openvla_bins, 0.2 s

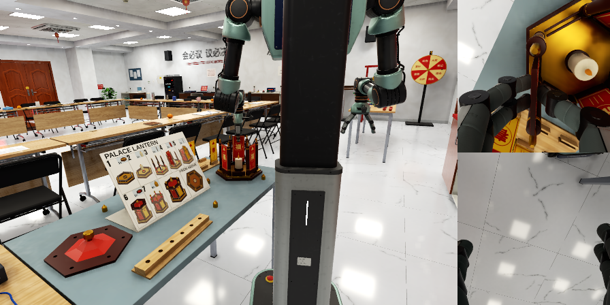R 675 -114 1331, 3 96 28, -98 -2 17, 126, tips 0 -75 146, 12 74 147, -12 74 147. L 54 -77 1426, 3 94 34, -7 34 -94, 0, tips 0 10 145, 12 -8 146, -12 -7 146. Base. Camera 1249, -3 -96 -28

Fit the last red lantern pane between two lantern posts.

128 128 128 128 128 128 255 128 128 128 128 128 128 128 128 128 128 133 129 128 128 128 0 128 128 128 128 129 127 128 128 128 128 128 128
